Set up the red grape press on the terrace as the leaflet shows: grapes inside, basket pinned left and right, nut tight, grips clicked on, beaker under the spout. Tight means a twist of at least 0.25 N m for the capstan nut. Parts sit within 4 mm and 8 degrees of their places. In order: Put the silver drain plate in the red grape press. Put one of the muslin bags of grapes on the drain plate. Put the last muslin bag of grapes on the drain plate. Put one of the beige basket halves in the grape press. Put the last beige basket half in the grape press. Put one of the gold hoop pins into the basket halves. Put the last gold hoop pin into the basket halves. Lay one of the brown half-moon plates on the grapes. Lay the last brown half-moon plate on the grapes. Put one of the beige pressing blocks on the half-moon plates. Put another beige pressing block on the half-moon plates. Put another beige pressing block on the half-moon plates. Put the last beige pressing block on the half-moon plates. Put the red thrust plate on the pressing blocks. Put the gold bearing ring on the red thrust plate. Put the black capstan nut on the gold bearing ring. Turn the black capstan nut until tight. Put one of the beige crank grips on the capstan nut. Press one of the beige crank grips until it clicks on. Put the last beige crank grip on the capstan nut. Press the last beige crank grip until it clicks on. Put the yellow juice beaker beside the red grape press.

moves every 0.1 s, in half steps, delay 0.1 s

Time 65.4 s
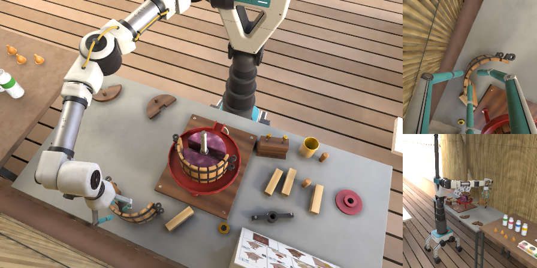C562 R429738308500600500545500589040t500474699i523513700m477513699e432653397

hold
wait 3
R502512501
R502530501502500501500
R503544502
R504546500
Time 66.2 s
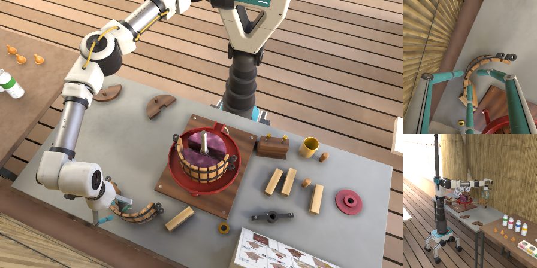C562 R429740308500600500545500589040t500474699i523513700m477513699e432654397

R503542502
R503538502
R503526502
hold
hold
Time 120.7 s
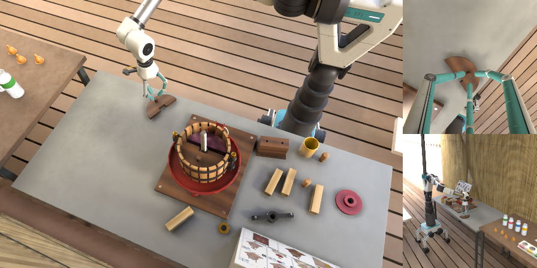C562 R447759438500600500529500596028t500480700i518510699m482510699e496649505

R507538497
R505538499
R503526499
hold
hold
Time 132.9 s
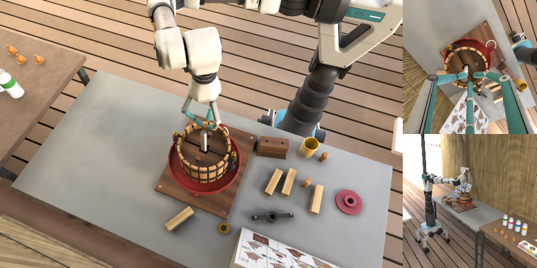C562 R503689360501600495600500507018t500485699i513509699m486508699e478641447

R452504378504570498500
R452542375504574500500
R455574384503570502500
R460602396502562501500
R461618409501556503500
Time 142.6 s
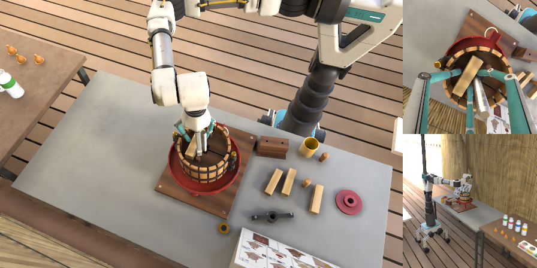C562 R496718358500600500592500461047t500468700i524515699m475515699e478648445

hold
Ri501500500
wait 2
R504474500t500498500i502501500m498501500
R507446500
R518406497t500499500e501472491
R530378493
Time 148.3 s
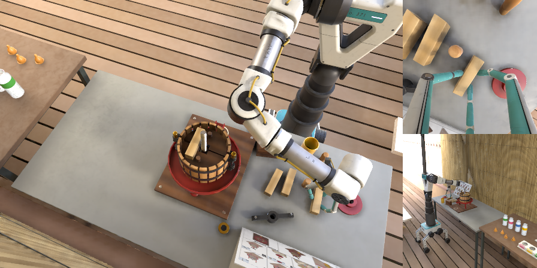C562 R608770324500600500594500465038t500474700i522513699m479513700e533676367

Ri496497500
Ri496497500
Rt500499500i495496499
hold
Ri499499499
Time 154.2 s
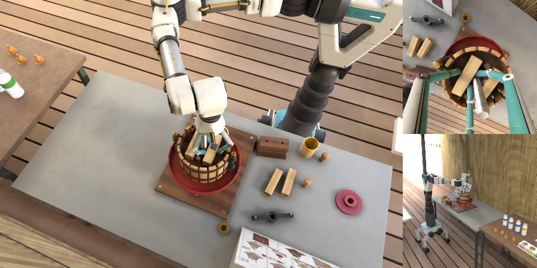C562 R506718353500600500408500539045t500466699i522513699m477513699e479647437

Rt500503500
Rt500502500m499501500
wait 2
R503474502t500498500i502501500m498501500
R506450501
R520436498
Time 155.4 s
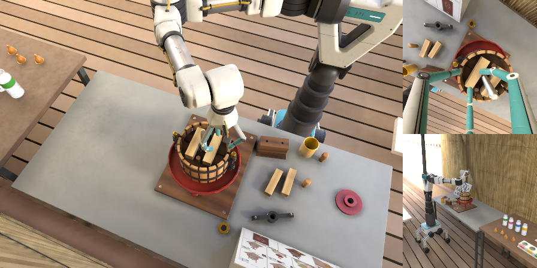C562 R517706352500600500408500539053t500467699i528517699m472517699e480644431

R650534480
R639564483
R623594485501502498500
R610612487
R603622487e534552432
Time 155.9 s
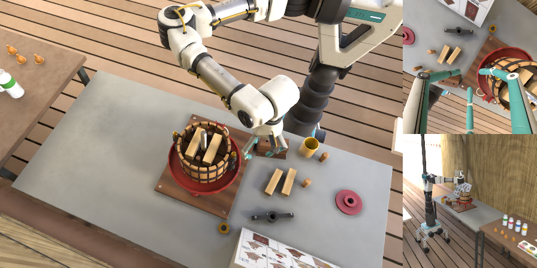C562 R547714347500600500408500540053t500467699i528517699m472517699e486646410

R602624489
R601624488498502499500
R602622486
R599622487
R591616489
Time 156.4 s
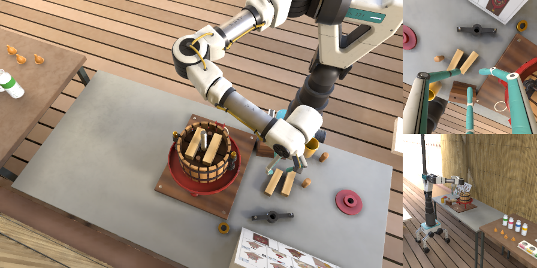C562 R568741344500600501409500541053t500467699i528516699m471517699e496658394

R567600494
R539578498
R517546499
hold
hold
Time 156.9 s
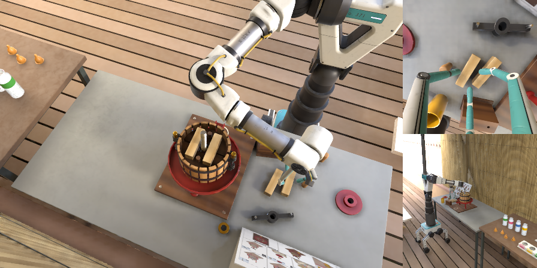C562 R581761342500600501409500541053t500467699i528516699m471517699e506670385

hold
hold
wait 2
R501516503
R501534503
R501546503
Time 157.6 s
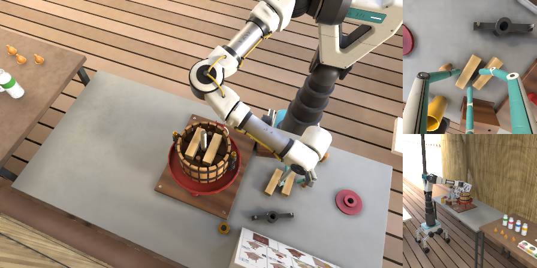C562 R581762342500600500409500541053t500467699i528516699m471517699e506670386

R502544501
R502530501
hold
hold
hold
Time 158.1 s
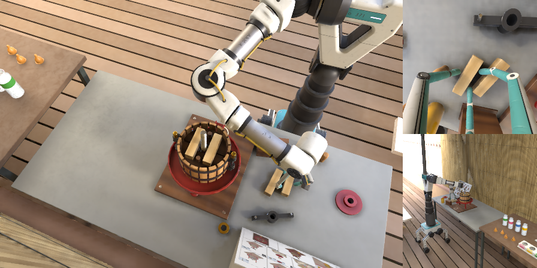C562 R581770342500600500409500541053t500467699i528516699m471517699e507674386

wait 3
Rt500504500i496498500m504498500
hold
Rt500504500i496498500m504498500
Rt500504500i496498500m504498500
Rt500504500i496498500m504498500
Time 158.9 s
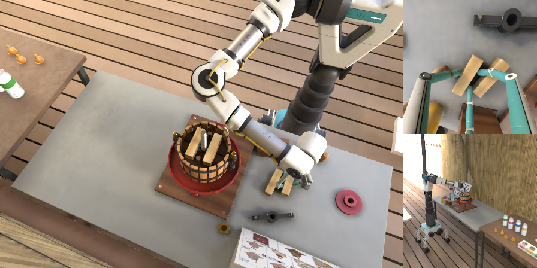C562 R581770342500600500409500541044t500471699i524514699m476514699e507674386

Rt500504500i496498500m504498500
Rt500499500i496497500m504498500
Rt500499500m504497500
Ri496497500m499500500
Ri496497500
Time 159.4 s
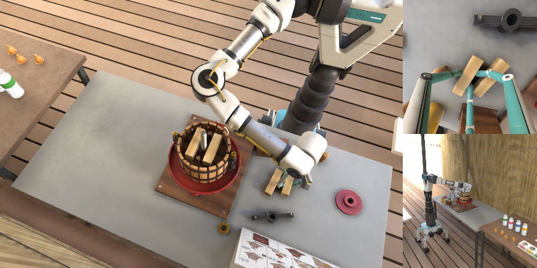C562 R581770342500600500409500541035t500472699i519511699m481512699e507674386

Rt500504499i496497499m504497499
Rt500505499m507496498
R502484501
R502462501t500505499i497497498m502497499
R484432495499502502500i498496499m500497500
R457408490499506502500e463444522
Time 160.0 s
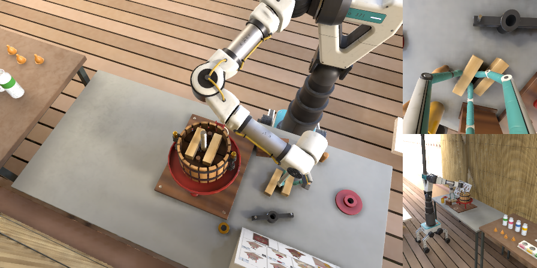C562 R581768342500600500409500541031t500473699i516511699m484511698e506673386

R428392484500516500500e448434539
R406384481500530500500
R396386479500544500500
R391384479500554500500
R391386479502560501500
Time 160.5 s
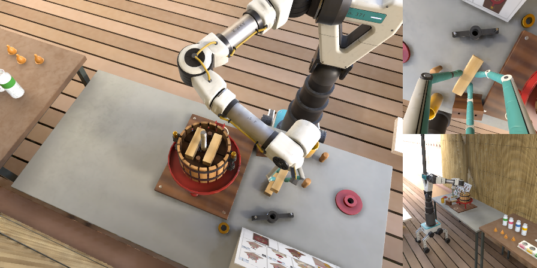C562 R566747339500600499416500554031t500473699i516510699m483511699e497661394

R391384479502562501500i500495499m501497500
R392386477502564501500
R392386477502564501500
R390388478500566500500
R383396476499568502500i499497499m500496499
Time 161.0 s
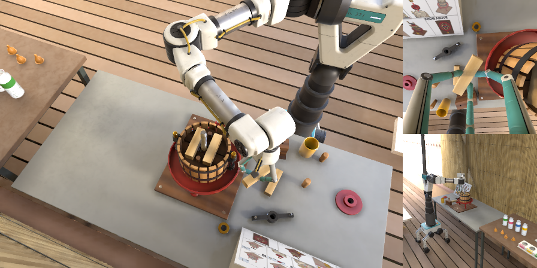C562 R542723334500600500449500586031t500473699i517510699m484510699e489650405

R375410479501574503500e484460535
R367428485501578503500e484468537
R365448507501580503500e480476553
R374466543499580502500
R400480580499572502500
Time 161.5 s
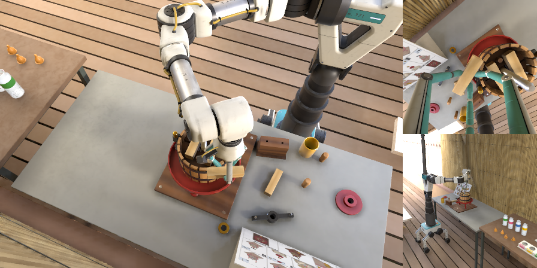C562 R515706330500600500500500600031t500473699i516510699m484510699e485643414

R433488604500556500500
R465500600500536500500
R486518573
R499526541
R504520516502502501500
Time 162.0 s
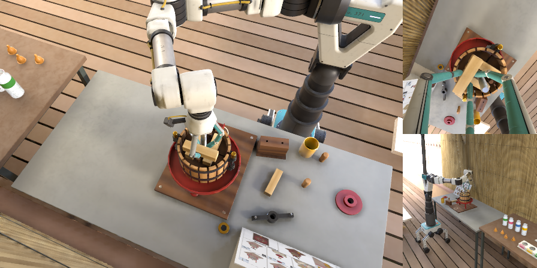C562 R500704348500600500538500593031t500473699i516510699m484510699e479643434

hold
hold
hold
R502496501
hold
hold
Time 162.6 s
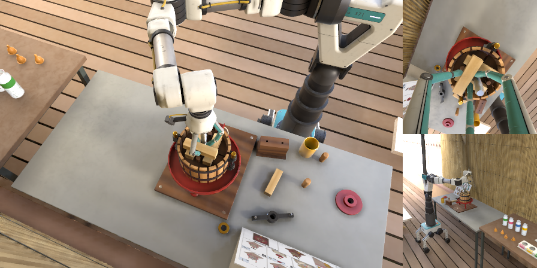C562 R500707350500600500539500592031t500473699i516510699m484510699e479644436

hold
R503510502
R502522504498500499500
R504522505
hold
R503502502
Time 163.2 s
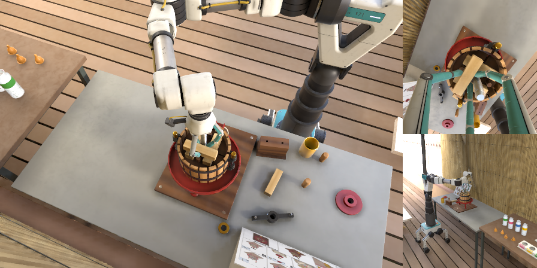C562 R500710351500600500538500592031t500473699i516510699m484510699e479645437

hold
hold
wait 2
Rt500502500i499498500m500498500
Rt500501500i499500500m500500501
Rt500499500i501500500m499500500
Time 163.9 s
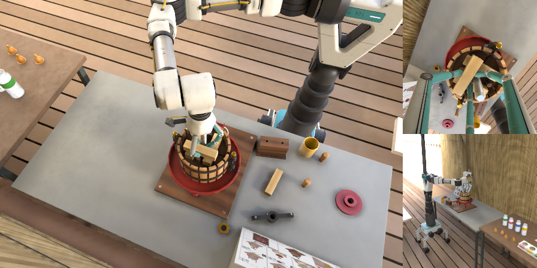C562 R500711351500600500538500592032t500472700i516510699m484510699e479645437

Rt500498500i502501500m498501500
Rt500498500i503501500
Rt500497500i503501500m497501500
Rt500496500i508504500m492504500
Rt500498500m492504500
Rt500501500i506503500
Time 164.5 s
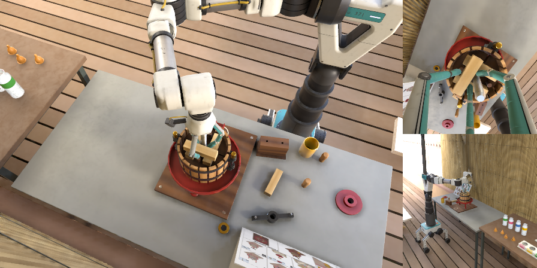C562 R500711351500600500539500592045t500467700i523514699m477514699e479645437

hold
hold
Rm499500500
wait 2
R503474502t500498500i502501500m498501500
R503454499
R506442487
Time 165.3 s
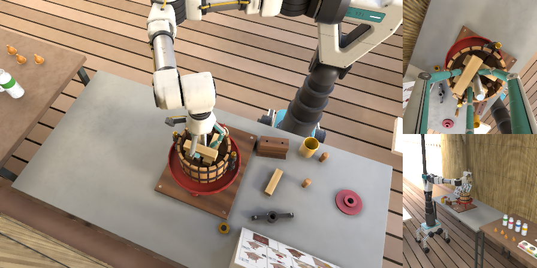C562 R500709351500600500539500592052t500468700i528516699m472516699e479645437

R509448470500496500500
R517462438500482500500
R530476411500466500500
R560490405499446502500e527486402
R587502417499432502500
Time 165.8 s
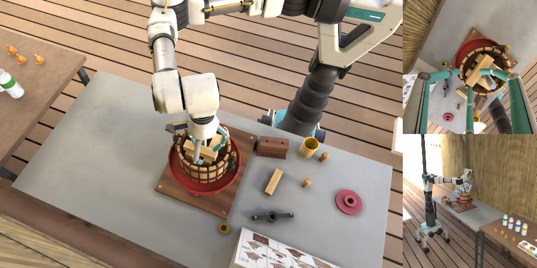C562 R503701340501600500527500596054t500467700i529517699m471516699e481643427

R615520453499420502500
R632540486499416502500
R634564513499416502500
R627582525498422499500
R615600530498428499500
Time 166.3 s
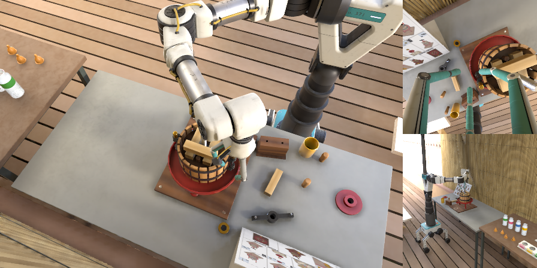C562 R527709332499600500470500595054t500467700i529517699m471516699e486643411

R605612528501436498500
R600620528501438498500
R598622527500442500500e521552466
R597622526498444499500e523552465
R596620527498450499500e527554463
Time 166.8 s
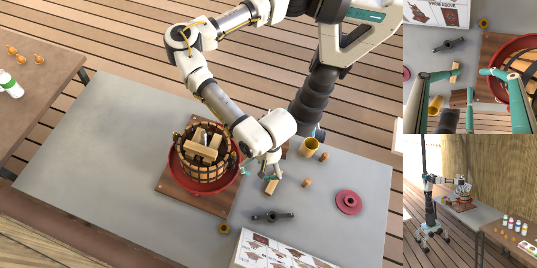C562 R549733338499600500430500571054t500467700i529517699m471516699e489653404

R592620525498462499500e533558461
R586614524500474500500
R562598517500486500500
R538576511
R516544505498498499500
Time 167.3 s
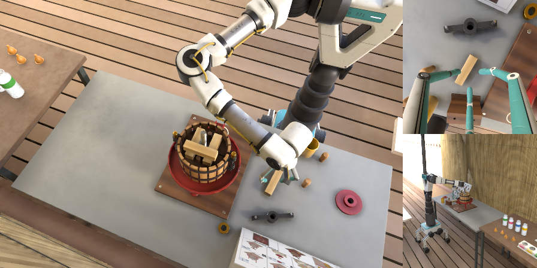C562 R565757342499600500415499553054t500467700i529517699m471516699e497665395

R505520503
hold
hold
hold
hold
R503498502
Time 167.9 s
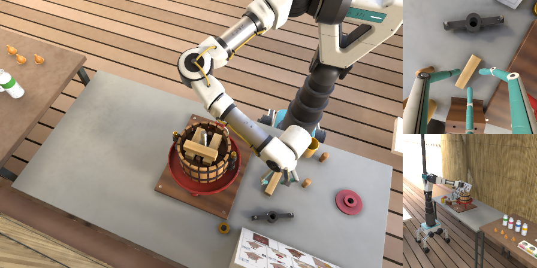C562 R566762343500600499415500553054t500467700i529517699m471516699e498668395

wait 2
R502514501
R502532501503500499500
R502544501
R503542499
R502528501
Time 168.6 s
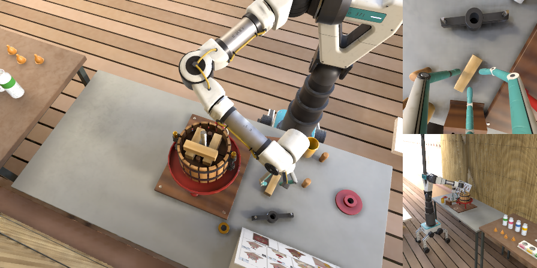C562 R566767343500600501415500553054t500467700i529517699m471516699e498670395

R503514502
hold
hold
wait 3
Rt500505500i497498500m504498500
hold
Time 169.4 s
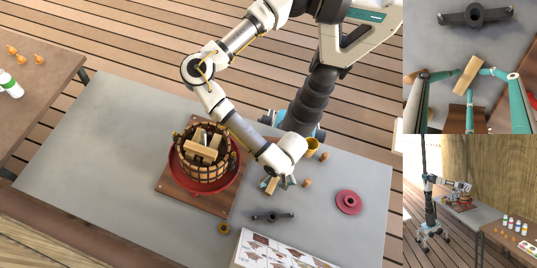C562 R567770343501600501415500553053t500467700i529517699m471516699e499672395

Rt500505500i496498500m504498500
Rt500505500i497498500m504498500
Rt500505500i497498500m504498500
Rt500505500i497498501m504498501
Rt500500499i497498500m499500500
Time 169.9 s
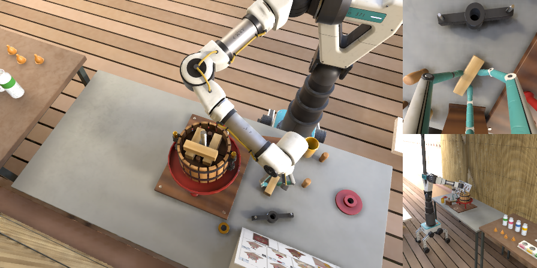C562 R567770343501600501415500553039t500475700i523514699m478513700e499672395

Ri496497500
Ri495497500
Rt500502499i498499499m503498499
Rt500506499i497498498m507496498
Ri498497499m506496499
R502484501m503497500
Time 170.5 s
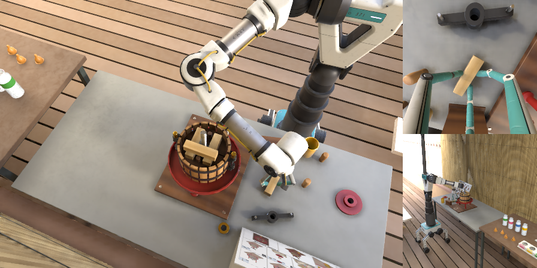C562 R567770343500600501415500553035t500475699i519513699m480513698e499672395

R501462503t500503499i499496499m500497500
R488430512499496502500
R467402527499490502500i499496499
R445382544500476500500
R431374556500456500500
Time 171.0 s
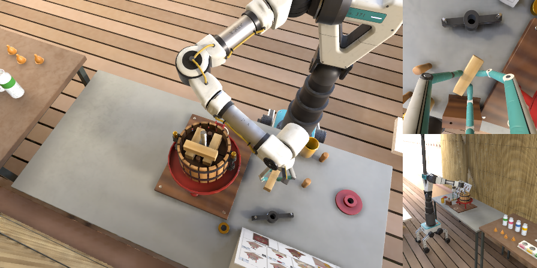C562 R563758345500600500413500550035t500474699i520512699m480512699e496668397

R425372562500438500500
R421374565502426501500
R421374565502420501500e451432608
R421374565502418501500e461440612
R421374565502416501500e469446614
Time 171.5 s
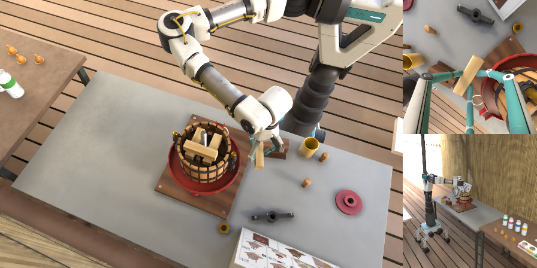C562 R546732358500600499400500504035t500474699i520512699m480512699e484653417

R421374562502416501500
R418384555502416501500
R413398543502418501500
R403424526502412501500
R390452501502402501500
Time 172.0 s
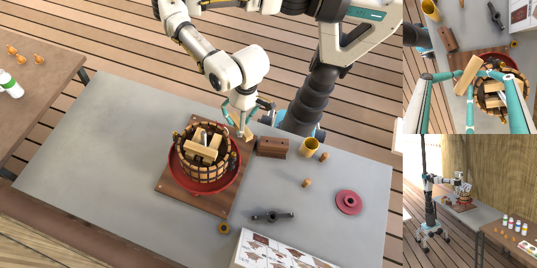C562 R528708369500600499416500446035t500474699i520511699m480512699e478644440

R383474476503404502500
R391486453503418502500
R414500446502444501500
R446518458499468502500
R472526476499486502500
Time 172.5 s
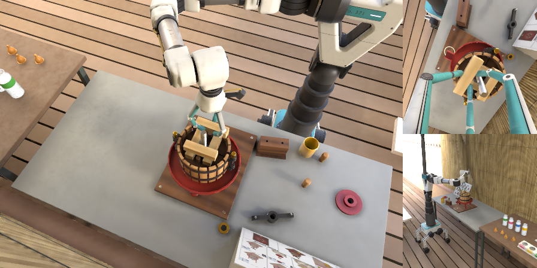C562 R506704363501600501459501409035t500474699i520511699m480512699e478644446

hold
R499506497
hold
hold
hold
hold
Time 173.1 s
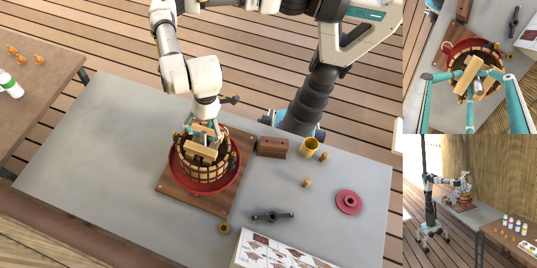C562 R504707361500600500462500408035t500474699i520511699m480512699e478645445

hold
R503510502499502502500
R503522502
R503522502501502503500
R503512502
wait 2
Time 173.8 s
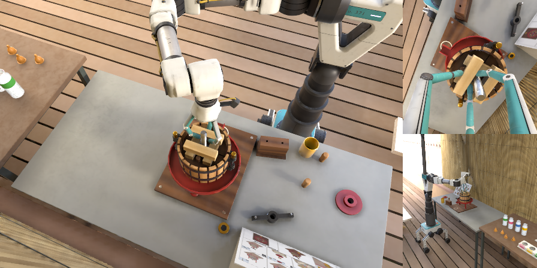C562 R503710361499600500461500408035t500474699i520511699m480512699e478645445

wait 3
Rt500502500i500498500m500498500
Rt500499500i500499500m500500501
Ri501500500m499501500
Rt500499500i502501500m498501500
Rt500498500m497501500
Rt500497500i503502500m497501500
Rt500497500i504502500m496502500
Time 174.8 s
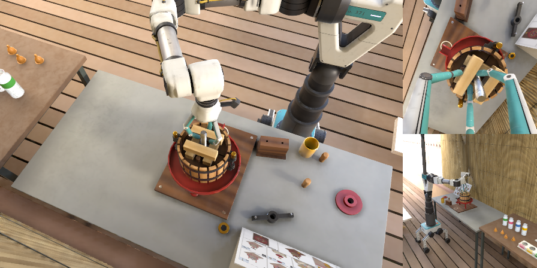C562 R504711361499600501461500408040t500471699i522513699m478513699e478645445

Ri504502500m496502500
Ri503502500
hold
hold
Rm499500500
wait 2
R502474501t500496500i504502500m496502500
R503452502
